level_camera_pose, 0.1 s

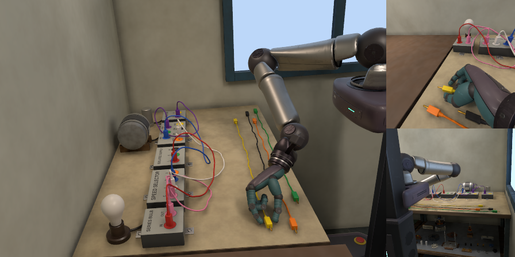R 141 565 709, 5 73 -68, -100 0 -7, 12, tips 15 28 124, 15 65 125, 7 44 75, -10 40 66, -21 39 60. Base. Camera 580, -3 40 92, 100 8 0
R535641427505573432400500493012t500500500i500500500m500500500r500500500l500500500 B500500500

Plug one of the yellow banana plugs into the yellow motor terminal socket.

R535642427504572431400500493011t501500500l500501500
